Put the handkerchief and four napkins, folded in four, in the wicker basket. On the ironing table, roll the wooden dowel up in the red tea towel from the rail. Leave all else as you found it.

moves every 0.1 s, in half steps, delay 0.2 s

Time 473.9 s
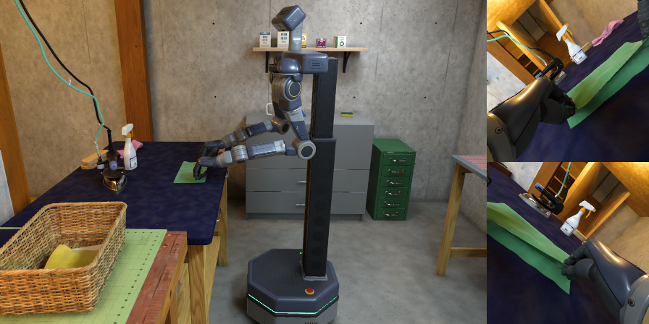C518 R447653726452587493414451485000t515544625i522554627m504550627r488547622l472549609e552620788 L447653666452587510585549480000t516460625i522449626m505452626r488453622l473451610e568620670

Rt500498499i500505500m500507499r500508499l499510501 Lt500501499i499495500m499491499r499488501l499489500
Rt500487499i499510499m500514499r499521502l500515500 Lt499510500i499487500m500484501r500485500l499481501
Rt500484499i499513500m500514499r500515501l500512500 Lt499512500i499486499m500484500l500486500
Ri499508498r500510500 Lt500511501i500488500r501491499
Ri500503499m500504500l501506500 Lt500505500i500495500m500496499r500495500l501497499
Rt500498500
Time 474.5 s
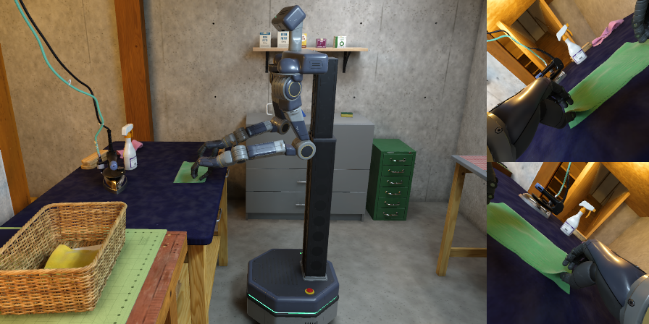C518 R447653726452587493414451485021t515530624i521566626m504565625r487565623l472564610e552620788 L447653666452587510585549480020t515470624i521436625m504435626r487437621l472434610e568620670

Rt500498500r500501500 Lr500498500
R509500500 L509498500r500499500
R518498500t500497500r500501500l500501500e495492521 L515498499t500502500m500499500r500499500l500499500
R527496500e490486534 L523496497t500501500
R532496502t500497500i500501500m500501500r500501500l500501500e486482540 L529496495t500501500i500499500r500499500
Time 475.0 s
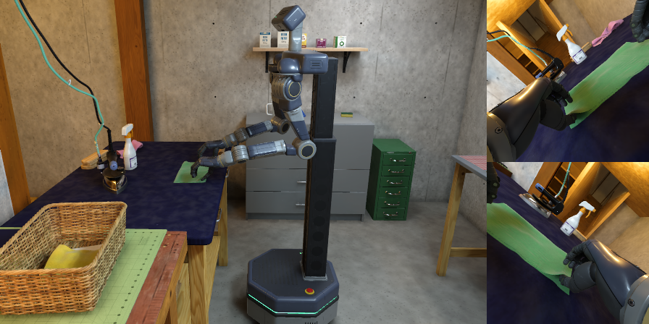C518 R449653726452587493414451485023t515528624i521566625m504566625r487566622l473568610e551619790 L448653666452587510585549480023t515472624i521434625m504434625r487434621l473432609e570619671

R532494502e487482537 L527494496
R529492504t500498500i500503500m500503500r500503500l500503500e491484531 L524492495t500503500i500497500m500497500r500497500l500497500
R520488504505498497500i500503500e492490520 L518488496496502497500i500497500
R513482505507498492500t500497500i500504500m500504500r500504500l500504500 L513482494492504493500t500503500i500497500m500497500r500497500l500497500
R510470506508498489500t500497500i500504500m500504500r500504500l500504500 L509472491490504489500t500504500i500496500m500497500r500497500l500497500
